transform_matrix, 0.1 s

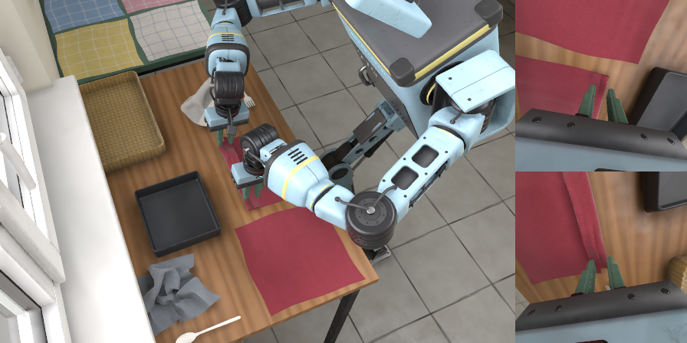R 511 -100 54, 11 1 -99, 99 -2 11, 21. L 512 93 52, 11 0 -99, 99 -1 11, 21. Base. Camera 769 722 1148, -23 -52 -83, -92 40 0
right matrix: 0.022 0.994 0.110 0.511 1.000 -0.023 0.008 -0.100 0.011 0.109 -0.994 0.054; gripper: 0.021
left matrix: 0.011 0.994 0.112 0.512 1.000 -0.011 0.000 0.093 0.001 0.112 -0.994 0.052; gripper: 0.021
base: 0.000 0.000 0.000

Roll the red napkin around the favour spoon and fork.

right matrix: 0.023 1.000 0.004 0.522 1.000 -0.023 0.007 -0.105 0.007 0.004 -1.000 0.032
left matrix: 0.011 1.000 0.007 0.524 1.000 -0.011 -0.002 0.098 -0.002 0.007 -1.000 0.031
